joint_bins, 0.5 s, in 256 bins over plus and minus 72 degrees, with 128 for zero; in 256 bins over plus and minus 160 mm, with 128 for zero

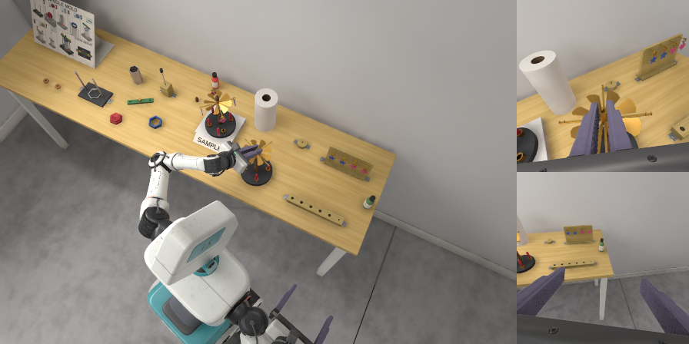R joints 98 128 -10 134 -40 90 32, 197 -336 404, 85 9 -53, 5 -99 -9, 128. L joints 54 45 -35 131 -142 94 48, 546 204 215, 82 -10 -56, -11 -99 0, 14. Torso joints 269. Base. Camera -15 -285 1642, 31 27 -91, 68 -73 2

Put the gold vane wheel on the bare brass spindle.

128 128 128 128 128 128 128 255 126 129 128 129 126 126 128 67 128 128 128 128
